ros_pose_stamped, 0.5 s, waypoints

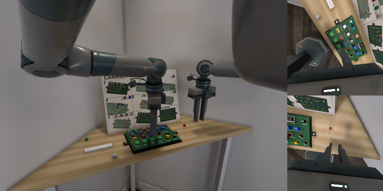R 557 -232 73, -1 1 -100, 1 -100 -1, 26. L 508 44 97, 1 0 -100, 93 -37 1, 40. Base. Camera -30 287 449, 89 -33 -32, -35 -94 0
right_pose: {position: {x: 0.5565, y: -0.2320, z: 0.0730}, orientation: {x: -1.000, y: -0.005, z: 0.007, w: 0.004}}
right_gripper: {position: 0.0261}
left_pose: {position: {x: 0.5084, y: 0.0435, z: 0.0969}, orientation: {x: 0.827, y: 0.562, z: 0.003, w: 0.004}}
left_gripper: {position: 0.0395}
base: {forward: 0.0000, left: 0.0000, turn_left: 0.000}

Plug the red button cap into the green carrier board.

right_pose: {position: {x: 0.6237, y: -0.1987, z: 0.0463}, orientation: {x: -1.000, y: -0.005, z: 0.001, w: 0.002}}
left_pose: {position: {x: 0.4702, y: 0.1942, z: 0.0972}, orientation: {x: 0.962, y: 0.274, z: 0.000, w: -0.001}}
base: {forward: 0.0000, left: -0.0001, turn_left: 0.000}
